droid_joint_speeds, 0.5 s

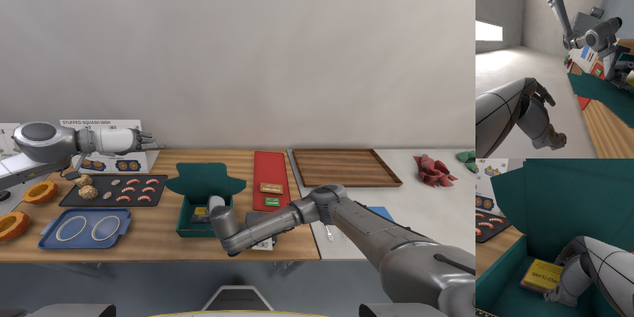R joints 49 19 -97 110 0 -78 129, 451 137 956, 2 41 -91, 100 -6 -1, 33, tips 13 16 134, 16 82 135, 7 48 68, -11 46 60. L joints 12 88 -24 116 -35 29 67, 537 295 1260, 64 -26 -72, 5 95 -31, 41, tips 12 -12 134, 16 -90 136, 6 -47 80, -11 -44 72. Torso joints 925. Base. Head 0 46. Camera 136 3 1624, 70 0 -72, 0 -100 0

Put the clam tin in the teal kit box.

[0.00, 0.00, 0.00, -0.01, 0.00, 0.01, 0.00, 0.83, -0.002, -0.040, 0.008, -0.004, 0.036, 0.010, 0.000, 0.000, 0.000, 0.000, 0.000, 0.000, 0.02, -0.03, -0.01, -0.03, 0.00, 0.04, -0.03, 0.66, 0.002, -0.010, 0.000, 0.000, 0.010, 0.000, 0.000, 0.000, 0.000, 0.000, 0.000, 0.000, 0.000, 0.000, 0.000, 0.000, 0.00, 0.00]
